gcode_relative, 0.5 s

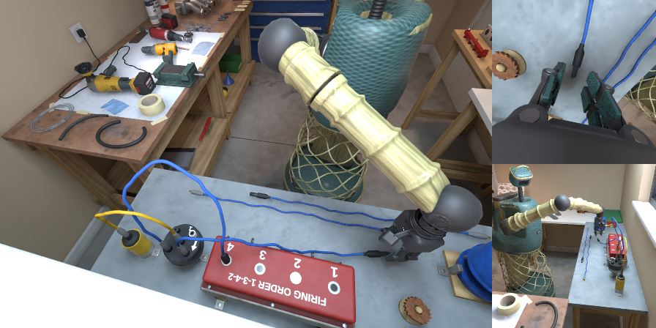R 690 294 894, 0 -1 -100, -87 -49 1, 40. Base. Camera 1038 97 1536, -49 -37 -79, -52 85 -8

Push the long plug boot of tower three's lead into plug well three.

G91 G1 X20.0 Y-34.7 Z-38.0 A0.3 B-0.4 C2.1 S40.3
